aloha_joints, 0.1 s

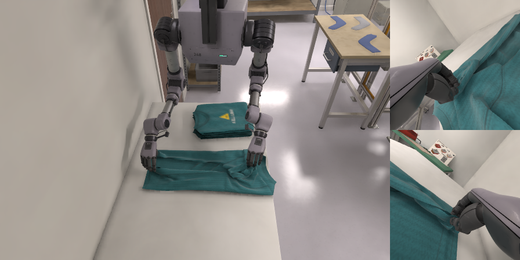R joints -19 1 103 18 -29 -20, 422 -247 847, 34 6 -94, 93 16 34, 0, tips 16 44 122, 22 59 127, 5 58 126, -11 52 123, -29 51 109. L joints -37 0 116 22 -25 -27, 306 234 854, 33 -6 -94, -93 18 -34, 0, tips 13 -47 120, 21 -55 125, 5 -56 125, -11 -51 122, -29 -52 109. Torso joints 584. Base. Camera 1183 217 1868, -71 -21 -67, -23 97 -6
[-0.652, -0.007, 2.033, 0.386, -0.431, -0.467, 0.00, 0.013, -0.047, 0.120, 0.021, -0.055, 0.125, 0.005, -0.056, 0.125, -0.011, -0.051, 0.122, -0.029, -0.052, 0.109, -0.325, 0.026, 1.806, 0.321, -0.512, -0.350, 0.00, 0.016, 0.044, 0.122, 0.022, 0.059, 0.127, 0.005, 0.058, 0.126, -0.011, 0.052, 0.123, -0.029, 0.051, 0.109, 0.584, 0.000, 0.000, 0.000]

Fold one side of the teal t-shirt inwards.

[-0.657, -0.012, 2.031, 0.381, -0.437, -0.467, 0.00, 0.021, -0.079, 0.100, 0.019, -0.033, 0.113, 0.005, -0.045, 0.119, -0.011, -0.052, 0.122, -0.029, -0.052, 0.109, -0.326, 0.022, 1.804, 0.305, -0.528, -0.341, 0.00, 0.022, 0.079, 0.100, 0.019, 0.032, 0.113, 0.005, 0.044, 0.118, -0.011, 0.050, 0.122, -0.029, 0.051, 0.109, 0.584, 0.000, 0.000, 0.000]
